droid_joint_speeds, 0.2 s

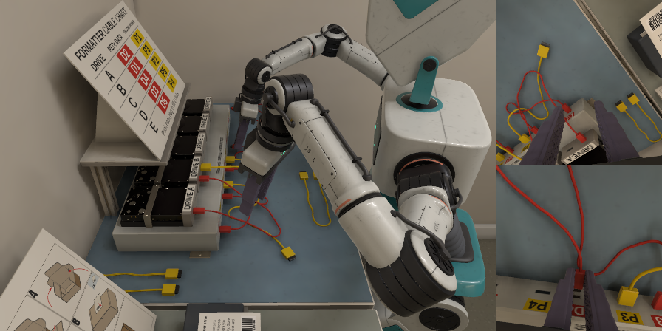R joints 109 30 -106 90 97 -72 43, 556 -120 38, 24 7 -97, -28 96 0, 14. L joints 152 70 -114 114 116 -100 30, 377 321 211, 25 -7 -97, 26 97 0, 44. Torso joints 244. Base. Camera 217 867 722, 24 -77 -60, -96 -29 -1

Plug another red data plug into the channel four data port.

[-0.03, -0.07, 0.02, -0.14, 0.02, -0.01, -0.07, 1.00, 0.00, 0.00, 0.00, 0.00, 0.00, 0.00, 0.00, 0.66, 0.000, 0.000, 0.000, 0.00]
